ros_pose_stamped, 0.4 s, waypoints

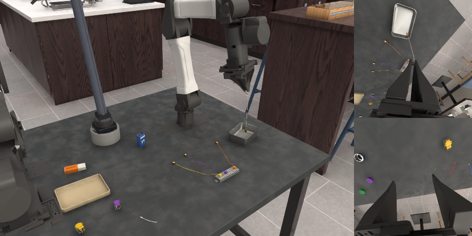R 397 -296 121, -1 0 -100, -7 100 0, 75. L 279 385 209, 22 6 -97, 88 42 22, 7. Camera 892 -250 575, -75 46 -48, 52 85 0
right_pose: {position: {x: 0.3972, y: -0.2959, z: 0.1208}, orientation: {x: 0.033, y: -0.999, z: 0.000, w: 0.006}}
right_gripper: {position: 0.0750}
left_pose: {position: {x: 0.2794, y: 0.3849, z: 0.2092}, orientation: {x: 0.533, y: 0.839, z: 0.084, w: 0.075}}
left_gripper: {position: 0.0068}

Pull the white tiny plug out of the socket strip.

right_pose: {position: {x: 0.3972, y: -0.2958, z: 0.1208}, orientation: {x: 0.033, y: -0.999, z: 0.000, w: 0.006}}
left_pose: {position: {x: 0.2813, y: 0.3836, z: 0.1811}, orientation: {x: 0.534, y: 0.844, z: 0.032, w: 0.035}}
left_gripper: {position: 0.0000}
